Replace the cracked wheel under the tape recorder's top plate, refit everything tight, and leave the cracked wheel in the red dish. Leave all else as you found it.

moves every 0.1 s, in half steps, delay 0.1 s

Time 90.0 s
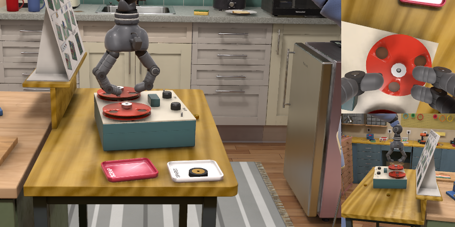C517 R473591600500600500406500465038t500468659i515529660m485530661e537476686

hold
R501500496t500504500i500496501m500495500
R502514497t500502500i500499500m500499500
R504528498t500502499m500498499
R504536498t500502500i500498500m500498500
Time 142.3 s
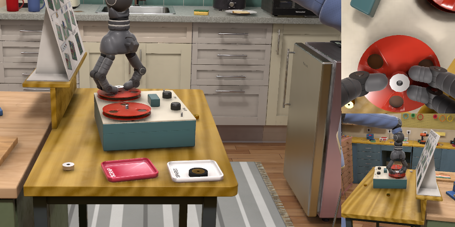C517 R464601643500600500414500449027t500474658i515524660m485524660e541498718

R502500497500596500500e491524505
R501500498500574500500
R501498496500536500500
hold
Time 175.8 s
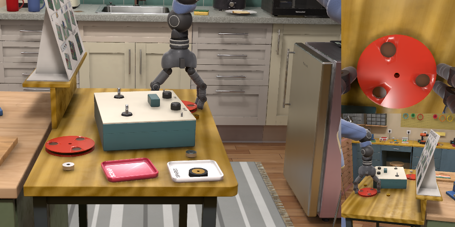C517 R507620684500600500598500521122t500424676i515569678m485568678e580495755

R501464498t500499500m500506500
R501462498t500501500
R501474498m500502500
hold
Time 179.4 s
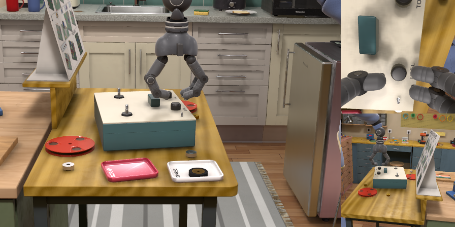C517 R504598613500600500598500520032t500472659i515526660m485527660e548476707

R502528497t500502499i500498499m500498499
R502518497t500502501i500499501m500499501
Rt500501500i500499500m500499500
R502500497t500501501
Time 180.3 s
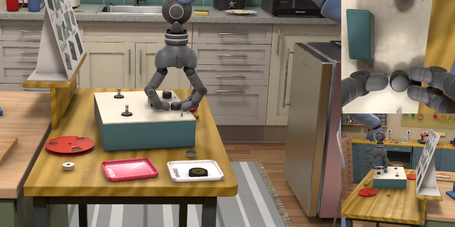C517 R504605613500600500598500520024t500476659i515523660m485523660e545480707

Rt500503500i500495500m500495500
Rt500498500i500501500m500495500
Ri500501500m500499500
Rt500505497i500495498m500496498
Rt500513493i500489495m500491495
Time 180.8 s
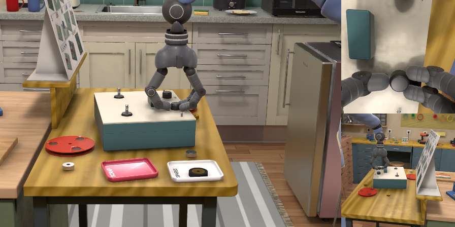C517 R504605613500600500598500520021t500476659i515521660m485518660e545480707

Rt500511495i500491496m500492496
Ri500492496m500492496
Rt500510495i500491496
Rt500511495i500490496m500491496
Ri500489496
Rt500512495m500490496
R502492497
R502490497
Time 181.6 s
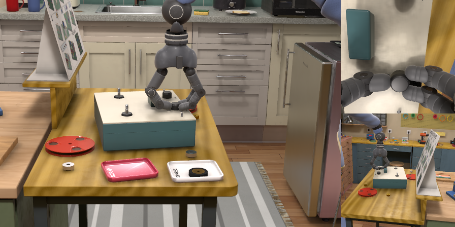C517 R504605613500600500598500520016t500479658i515518660m485517659e545480707

R501488498t500513493i500488494m500490495e506492502
R501484498t500514491i500487493m500489494
R502480497t500516490i500485492m500487493
R502482497m500487493
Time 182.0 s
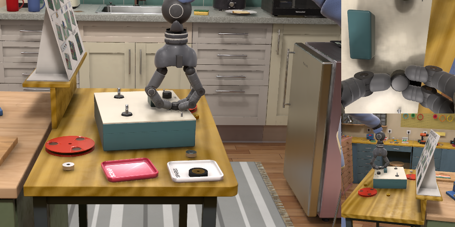C517 R504604613500600500598500520015t500480658i515518660m485516660e545479706

R501488498
R501490498
R501492498
hold
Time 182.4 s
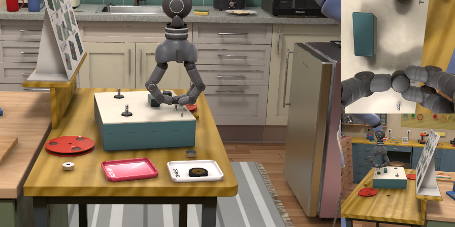C517 R504601613500600500598500520013t500481657i515518660m485515659e547477707

hold
hold
R501476498500498500500t500512494i500488493m500491495
R499452502500492500500t500509496i500490495m500493497
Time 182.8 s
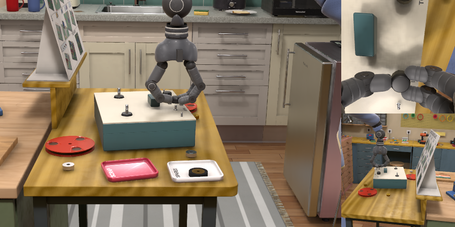C517 R504601613500600500598500520013t500481657i515518660m485515659e547477707

R485442523499478502500t500507497i500491495m500495497
R468450551500466500500t500506498i500492496m500496498e539474528
R456468574500458500500t500505498i500493497
R447486583500456500500t500505498i500494497m500497499
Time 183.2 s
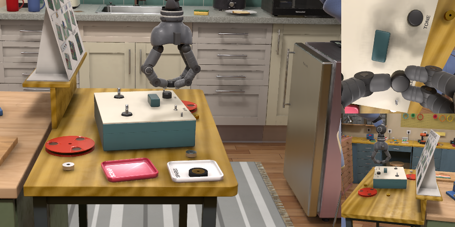C517 R499590621500600500593500537015t500480658i515518660m485516659e553472710

R444496586502456501500t500505498
R446498587502456501500t500504498
R446498587502456501500i500495497e519500522
R446498587502456501500m500498499e517498518
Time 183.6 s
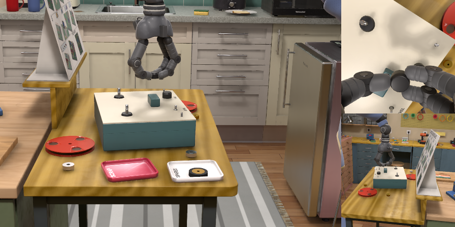C517 R488590639500600499576500565015t500479658i515518660m485516660e558472717

R446496587502456501500e512498514
R446496587502456501500e509502512
R444498586502456501500e505502509
R444498586502456501500i500495498e498518516
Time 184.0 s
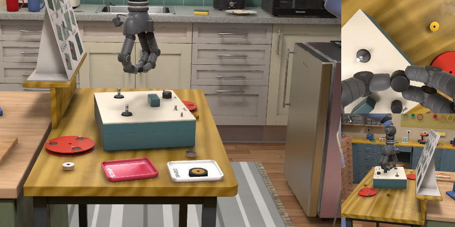C517 R476590658501600499552500586016t500479658i515518660m485516660e562471721

R446498587502456501500e490530523
R447504585502456501500
R450522578502456501500
R457546566502458501500e475552519
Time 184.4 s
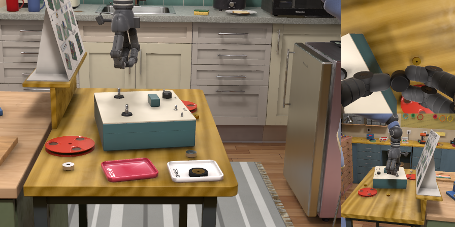C517 R464591677501600499522501598016t500479658i515518660m485516660e561475724

R474574541500462503500e471568528
R490594520500470503500e470576530
R499594502503482502500e471578528
R502586497
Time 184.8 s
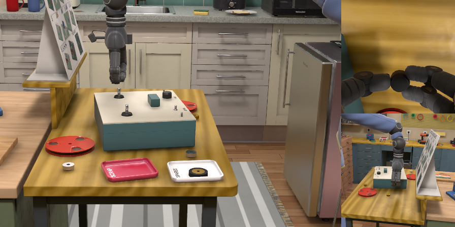C517 R459607685501600499497501600016t500479658i515518660m485516660e556486728

R502570497
R502554497
R502536497
R502522497499500502500
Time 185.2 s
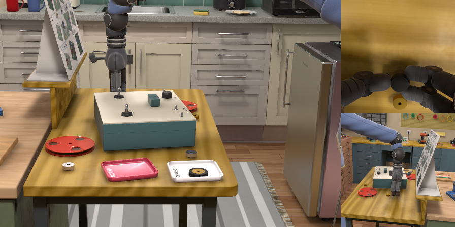C517 R459622685500600500496500600016t500479658i515518660m485516660e552497731

R502510497
hold
hold
hold
hold
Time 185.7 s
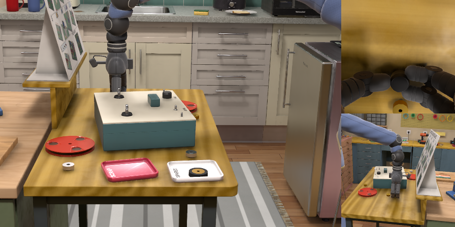C517 R459624685500600500496500600016t500479658i515518660m485516660e551499732

hold
R501502498
R501506498
R501508498
R501506498
R501496498
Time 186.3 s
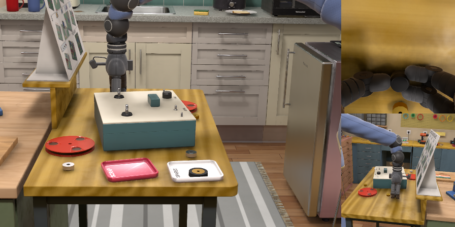C517 R459625685500600500496500600015t500479658i515518660m485516659e551500732

hold
hold
hold
hold
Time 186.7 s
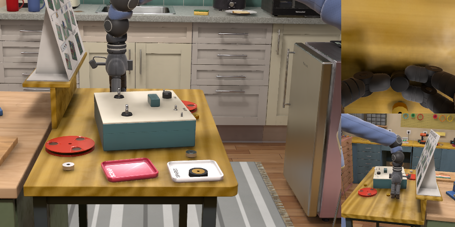C517 R459625685500600500496500600016t500479658i515518660m485516659e551500732

hold
R502498497t500502499i500497499m500499500
Rt500501500i500499500m500499500
Rt500499500i500501500m500501500
Rt500497500i500503500m500503500
R501496498t500496500i500504500m500504500
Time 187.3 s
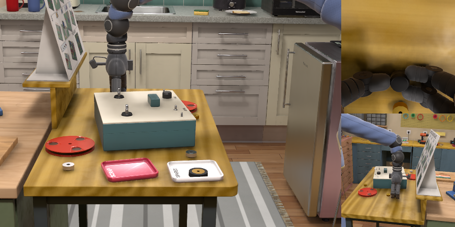C517 R459625685500600500496500600017t500478658i515519660m485516660e551500732

R501492498t500494500i500507500m500509500
R501474498t500492500i500509500m500511500
R501450498t500495500i500506500m500508500
R502422497t500498500
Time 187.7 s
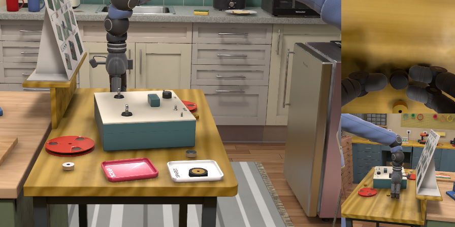C517 R459624685500600500496500600031t500472658i515526660m485524660e551499732

R502406497501502498500
R505396494501514498500
R513398483500528500500
R532418462500544500500e519466495
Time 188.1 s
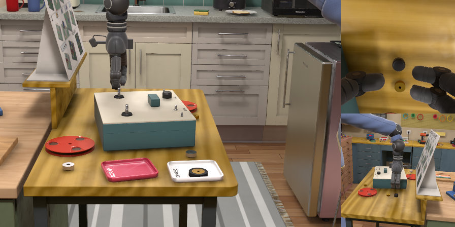C517 R459606685500600500500500600036t500470658i515528660m485529660e555490731

R551442443501556498500
R565468429501562498500e514478498
R570488422501562498500e514478495
R574498420498562499500e508488499
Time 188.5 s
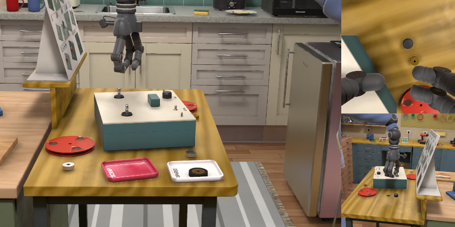C517 R468593674499600500537500593036t500470658i515528660m485529660e560483731

R575500419498562499500
R574498420498562499500e498504503
R574500420498562499500e501482486
R570498422498564499500e502478481
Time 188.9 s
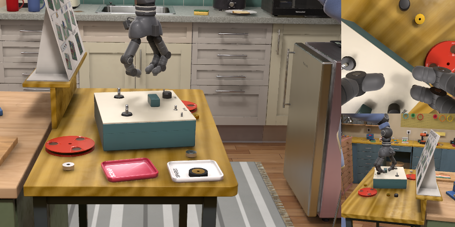C517 R484593658499600500574500567036t500470658i515528660m485529660e562481731

R565500429498562499500
R547508448498552499500
R531514466498540499500
R515510481500524497500
